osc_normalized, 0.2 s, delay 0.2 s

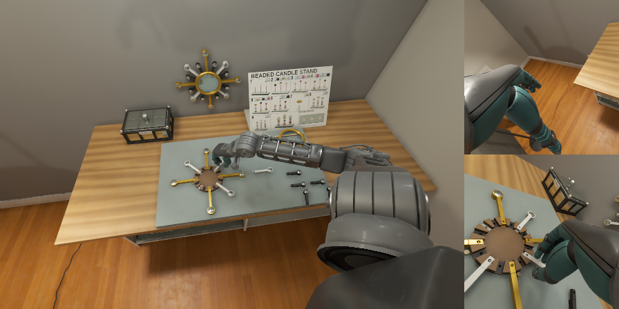R 414 -510 68, 1 -2 -100, 98 -17 2, 17, tips 15 31 125, 24 63 126, 6 62 126, -10 40 66. L 548 119 442, 0 0 -100, -100 0 0, 96, tips 15 12 123, 21 -106 124, 4 -106 125, -13 -107 122. Base. Head -68 54. Camera 188 -68 815, 22 -55 -81, -93 -38 0

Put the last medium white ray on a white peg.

[-0.099, -0.039, -0.005, 0.001, 0.000, 0.322, 0.65, 0.000, 0.000, 0.000, 0.000, 0.000, 0.000, 0.000, 0.000, 0.000, 0.000, 0.000, 0.000, 0.000, 0.000, 0.000, 0.000, 0.000, 0.000, -1.00, 0.000, 0.000, 0.000, 0.000, 0.000, 0.000, 0.000, 0.000, 0.000, 0.000, 0.000, 0.000, 0.000, 0.000, 0.000, 0.000, 0.000]
